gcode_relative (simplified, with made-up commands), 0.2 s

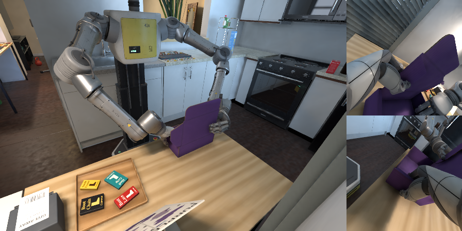R 582 -74 822, -2 1 -100, -4 100 1, 7, tips 19 51 132, 24 74 134, 7 73 135, -11 72 132. L 680 118 933, -3 -98 -18, -100 3 0, 3, tips 15 -29 133, 24 -48 134, 8 -49 134, -11 -52 132. Base. Camera 1098 -416 1397, -69 49 -53, 55 83 5

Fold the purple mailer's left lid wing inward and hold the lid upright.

T1 G91 G1 X0.1 Y-0.6 Z12.2
T2 G91 G1 X0.3 Y-0.1 Z-0.2 A0.0 B0.0 C0.0 S0.0
